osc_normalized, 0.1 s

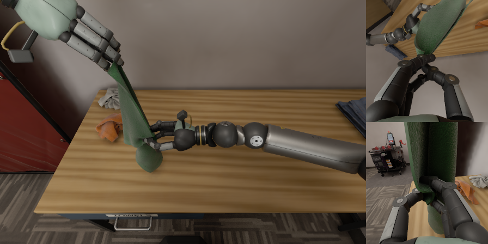R 429 108 1033, 5 99 -12, 100 -5 -1, 1, tips 0 -7 145, 23 -5 143, 0 11 149, -23 -7 142. L 465 154 1272, 24 -55 -80, 64 71 -30, 0, tips 0 -2 140, 23 7 142, 0 -15 151, -23 8 141. Base. Head 0 49. Camera 132 1 1444, 66 0 -75, 0 -100 0

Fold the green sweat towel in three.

[0.000, 0.000, 0.000, 0.000, 0.000, 0.000, 1.00, 0.000, 0.000, 0.000, 0.000, 0.000, 0.000, 0.000, 0.000, 0.000, 0.000, 0.000, 0.000, 0.000, 0.000, 0.000, 0.000, 0.000, 0.000, 1.00, 0.000, 0.000, 0.000, 0.000, 0.000, 0.000, 0.000, 0.000, 0.000, 0.000, 0.000, 0.000, 0.000, 0.000, 0.000, 0.000, 0.000]
